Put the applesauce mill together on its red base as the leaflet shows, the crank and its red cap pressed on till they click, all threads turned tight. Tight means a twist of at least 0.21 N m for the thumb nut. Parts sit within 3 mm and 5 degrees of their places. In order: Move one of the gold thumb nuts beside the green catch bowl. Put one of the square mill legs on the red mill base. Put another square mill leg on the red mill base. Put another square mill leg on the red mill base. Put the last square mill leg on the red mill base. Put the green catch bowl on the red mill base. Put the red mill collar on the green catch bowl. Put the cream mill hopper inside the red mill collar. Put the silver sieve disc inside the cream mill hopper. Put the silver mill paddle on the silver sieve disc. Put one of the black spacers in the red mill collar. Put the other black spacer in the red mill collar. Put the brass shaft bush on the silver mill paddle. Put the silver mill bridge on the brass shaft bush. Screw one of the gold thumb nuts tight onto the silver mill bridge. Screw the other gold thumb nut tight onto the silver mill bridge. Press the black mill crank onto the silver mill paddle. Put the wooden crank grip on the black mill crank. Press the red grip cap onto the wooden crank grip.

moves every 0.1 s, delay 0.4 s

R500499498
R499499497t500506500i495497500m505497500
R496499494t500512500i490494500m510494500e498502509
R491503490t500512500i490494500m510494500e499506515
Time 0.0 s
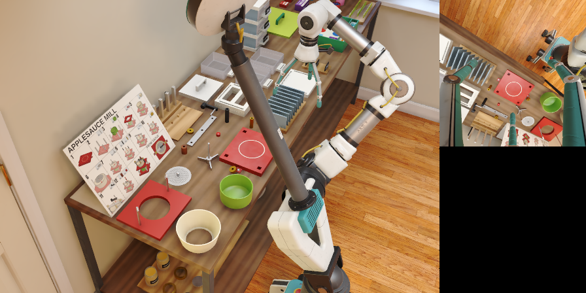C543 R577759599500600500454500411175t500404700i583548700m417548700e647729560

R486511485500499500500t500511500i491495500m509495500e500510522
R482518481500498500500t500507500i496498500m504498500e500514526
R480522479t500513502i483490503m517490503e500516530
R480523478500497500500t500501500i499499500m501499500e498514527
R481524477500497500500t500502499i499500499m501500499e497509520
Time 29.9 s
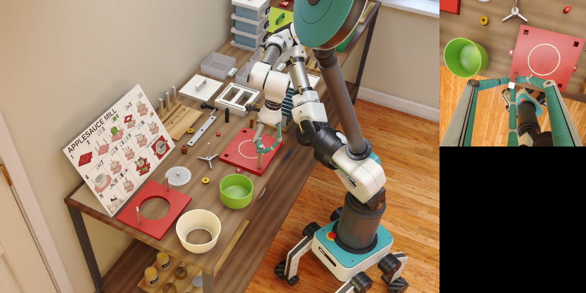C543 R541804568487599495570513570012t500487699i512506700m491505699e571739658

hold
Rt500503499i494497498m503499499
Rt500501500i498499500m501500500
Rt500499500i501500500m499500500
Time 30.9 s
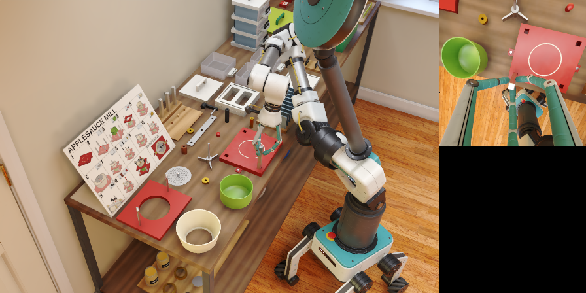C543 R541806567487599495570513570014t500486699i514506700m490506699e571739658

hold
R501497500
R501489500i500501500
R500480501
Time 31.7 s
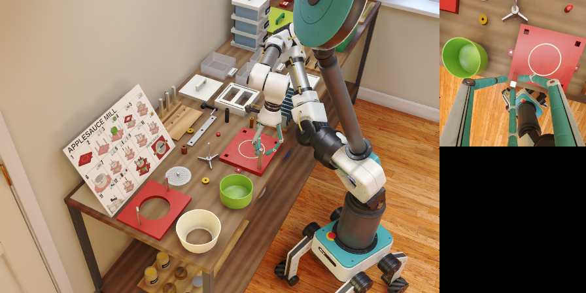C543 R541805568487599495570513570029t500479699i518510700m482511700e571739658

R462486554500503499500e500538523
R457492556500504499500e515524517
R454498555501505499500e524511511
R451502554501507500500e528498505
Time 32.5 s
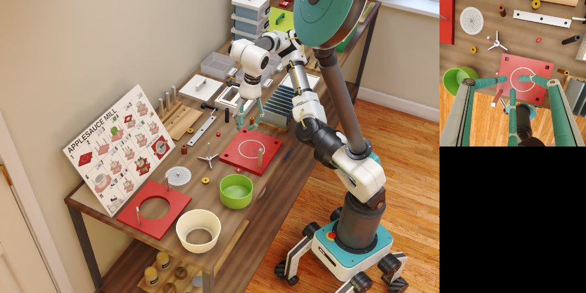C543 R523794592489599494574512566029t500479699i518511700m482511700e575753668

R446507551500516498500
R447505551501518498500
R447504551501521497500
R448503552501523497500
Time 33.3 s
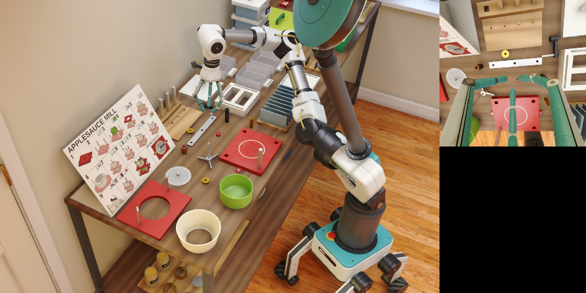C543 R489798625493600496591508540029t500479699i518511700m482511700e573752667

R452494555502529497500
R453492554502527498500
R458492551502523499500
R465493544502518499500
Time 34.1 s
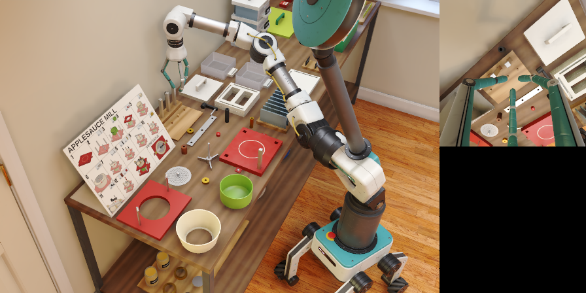C543 R458797660500600499599499484029t500479699i518511700m482511700e548747653

hold
hold
hold
hold
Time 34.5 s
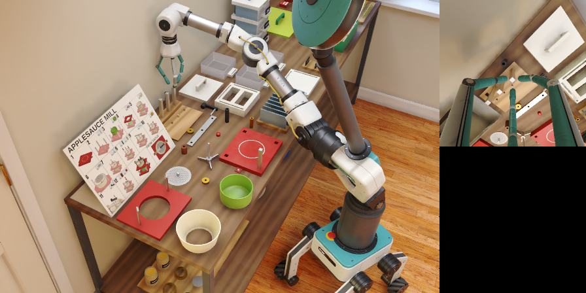C543 R453798666501600500597499476029t500479699i518511700m482511700e539749648

hold
R502507499
R502514499
R502519499
R502518499t500502501i497498500m503499500
R503512499t500504501i495497500m504497500
R503506499t500505500m504497500
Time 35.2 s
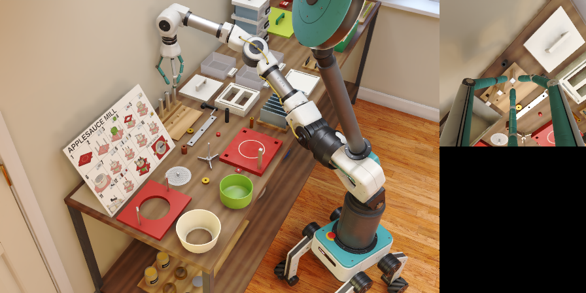C543 R453799666500600500597500475029t500479699i518511700m482511700e539749649

Rt500506500i495497500m504497500
Rt500506500i495497500m505498500
Rt500505500i495497500m505498500
R502499499t500501500i499499500m501500500
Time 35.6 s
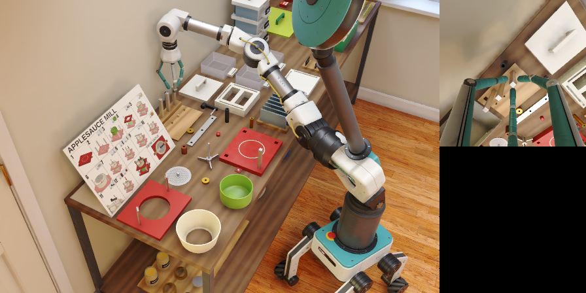C543 R453804666500600500597500475026t500480700i516510700m483510700e541751651

Rt500505498i494496497m506496497
Rt500506497i492495496m508495496
hold
Ri493497497
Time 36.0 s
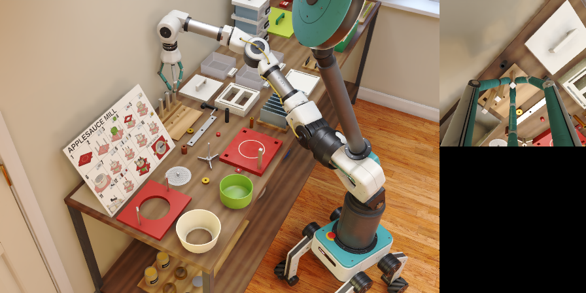C543 R453806666500600500597500475013t500488700i511506700m488507700e541751651

Rm507496498
Rt500505499i493497498
hold
hold
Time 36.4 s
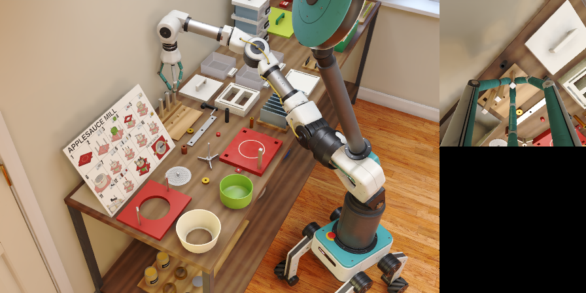C543 R453806666500600500597500475011t500488699i510505699m488507699e541751651

R502488499
R503479499
R509475496
R517477492
R532480484
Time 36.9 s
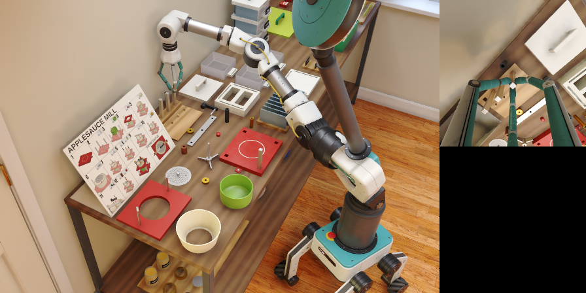C543 R453806666500600500597500475011t500489699i510506699m488507699e541751651

R546482476
R556482469
R561483465e552489520
R562486463e552488515
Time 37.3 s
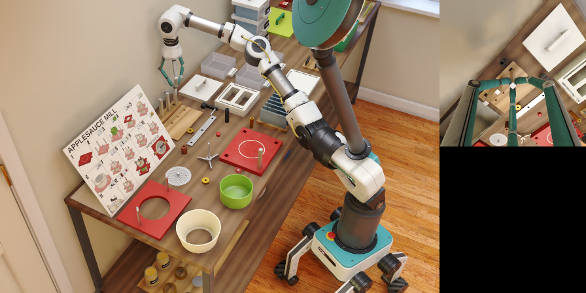C543 R454800665500600500597500475011t500489699i510506699m488507699e542749650

R562488462e550489512
R562491462499500499500
R562492461
R562494461
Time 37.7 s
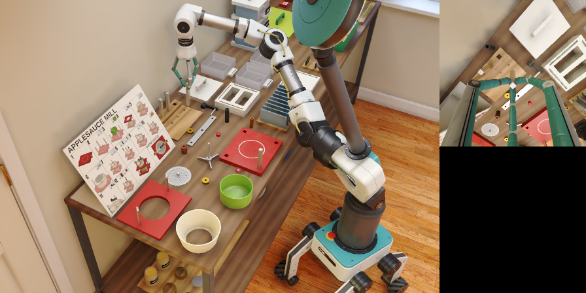C543 R471794655499600501597501476011t500489699i510506699m488507699e558745657

R562495460
R561497460e536508509
R561499461e534510508
R561501461
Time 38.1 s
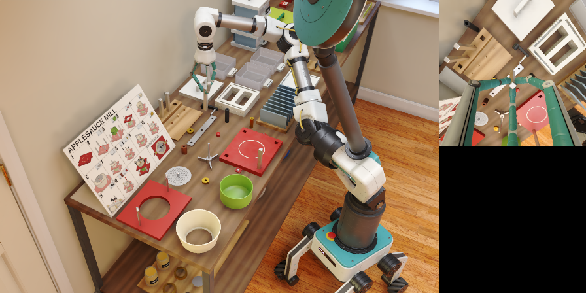C543 R491791643499600501597501476011t500489699i510506699m488507699e575741661

R562502462
R563503463e531512507
R563504464e523521512
R563505465e518526514
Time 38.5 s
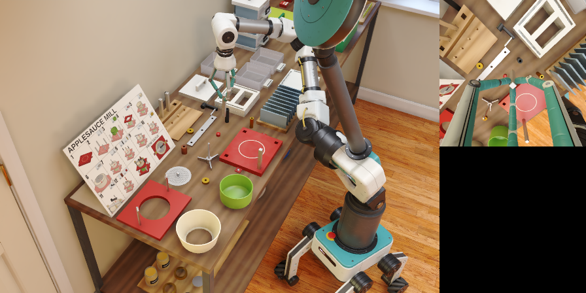C543 R510791630499600501597501476011t500489699i510506699m488507699e589742663

R564507466e512530515
R565508468m508495497e512529514
R564509470e508529514
R560509474e505527512
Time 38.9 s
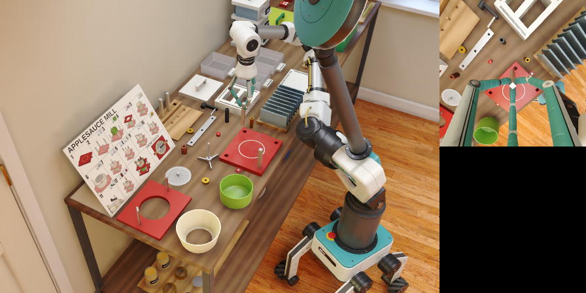C543 R529792618499600500597501476011t500489699i510506699m488507700e601745665

R552509478e506521508
R536511485
R521512491
R510510496
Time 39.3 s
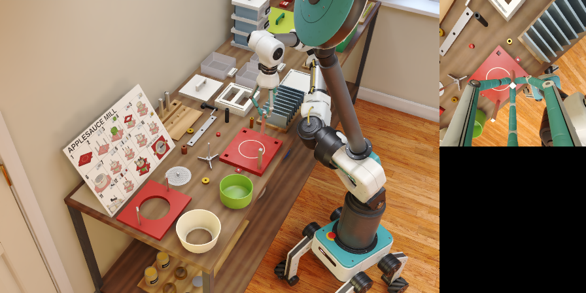C543 R549795608499600500597501475011t500489699i510506699m488507699e606754669

hold
hold
hold
hold
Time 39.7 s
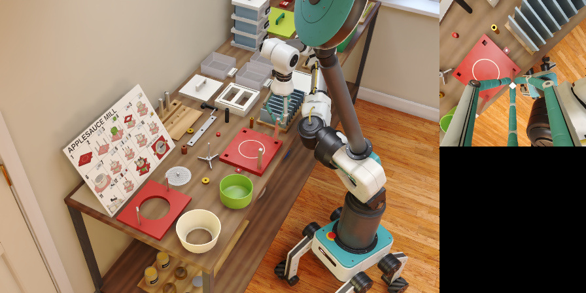C543 R560799604500600500597501475011t500489699i510506699m488507699e609759671

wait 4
R501502499
R500506500500499499500
R500509500
R500510500
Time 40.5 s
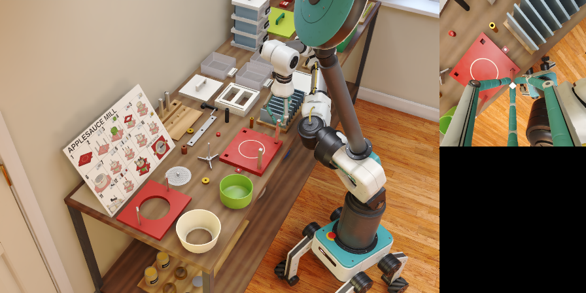C543 R561800603500600500597500475011t500489699i510506699m488507699e609761671

R501511500
R502512500
R501511500
hold
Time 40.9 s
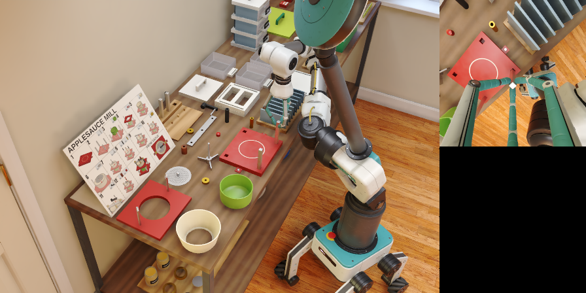C543 R560802603501600500597499476011t500489699i510506699m488507699e608761672

R501503499
Rt500504499i492498497
hold
hold
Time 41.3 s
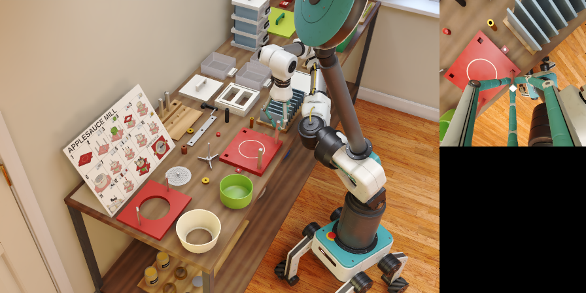C543 R560805604501600500597499476011t500489699i510505699m488507699e608763672

R502495499
R502490499502500501500
R501486498503500501500
R501484498503500501500i493499498
R501487498502500500500
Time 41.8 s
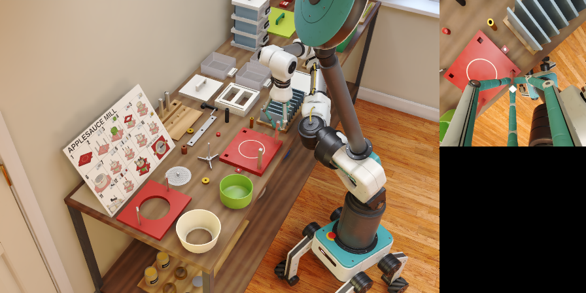C543 R560806604501600500597499476011t500489699i510505699m488506699e608763672

hold
hold
hold
hold
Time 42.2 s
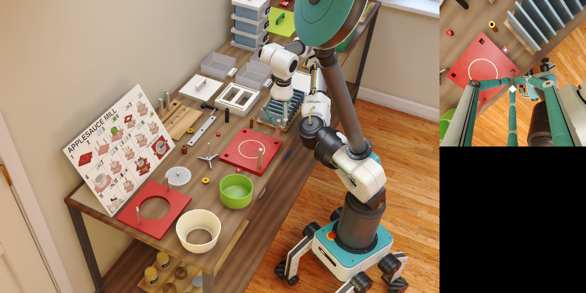C543 R560803603501600502597500476011t500489699i509506699m488506699e608760671

hold
hold
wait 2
R502504502498499500500
R502509504497498500500
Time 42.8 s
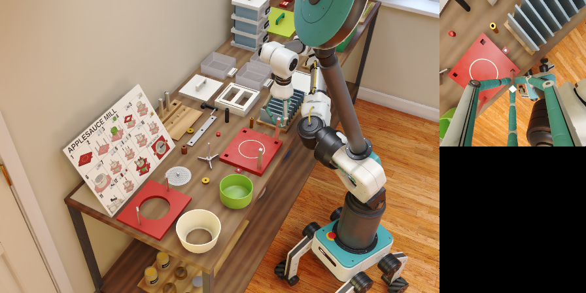C543 R560801603501600503597500476011t500489699i509506699m488506699e607758671

R502512505496497500500
R501511504
R501510502m509496497
R501510500
R501511500499500501500
R502511500
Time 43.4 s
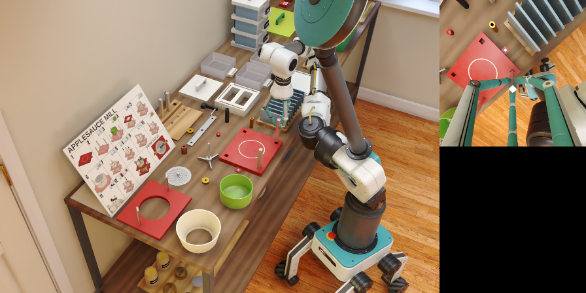C543 R560803604501600500598499478011t500489699i509506699m488506699e608763672

R502508500
R502504499500500500500
hold
hold
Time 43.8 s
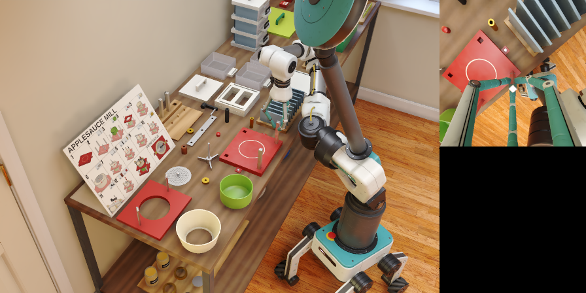C543 R560807605501600499598499479011t500489699i510506699m488507699e608767674

Rt500503499i495499499m507497498
Rt500501500i498500500m502499500
Rt500499500i501500500m499500500
Rt500498500i501501500m499501500
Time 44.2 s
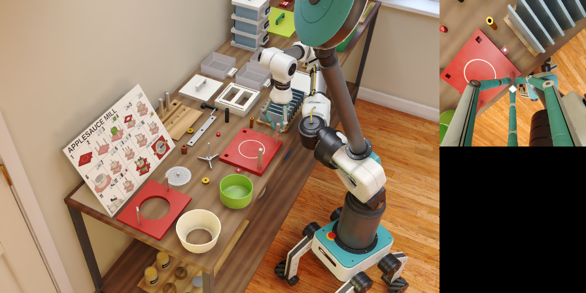C543 R560809605501600498598499479011t500489699i510506699m488507699e609768674

Rt500498500i502501500m499501500
Rt500498500i502501500m498501500
Rt500494500i505503500m495503500
Rt500493500i506503500
Ri505503500
hold
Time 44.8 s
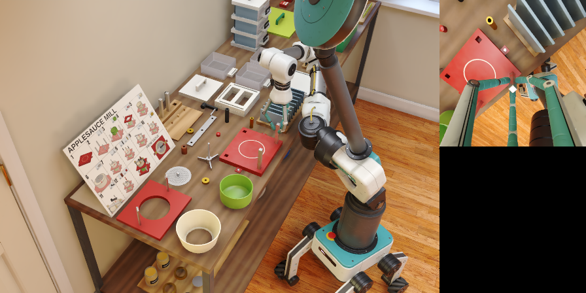C543 R560810605501600499598499479016t500486700i512507699m486508700e609768674

R501497500t500499500
R501489500
R500478500
R497465500500502500500
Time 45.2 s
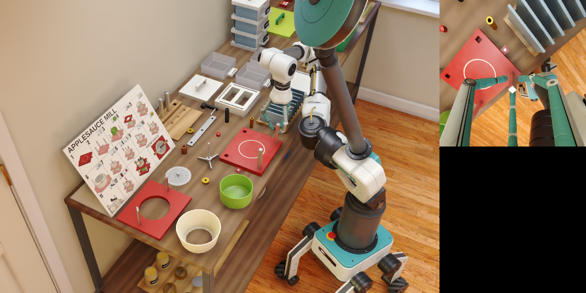C543 R560810605501600499598499479028t500480700i517510700m482510700e609768674

R492457501500504500500
R479455504500507500500
R464457507500509500500
R449465511501512500500
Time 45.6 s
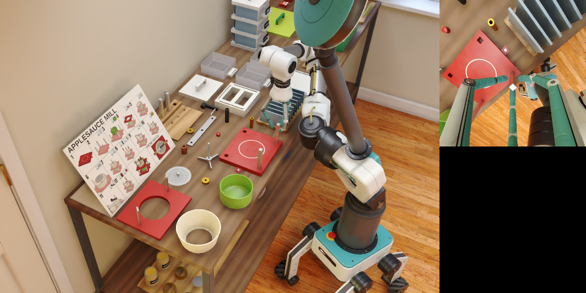C543 R560806605501600498598499479030t500479700i518511700m481511700e608767674

R439473515501513500500
R433481518501514501500
R431487520501514501500
R430490521501514501500
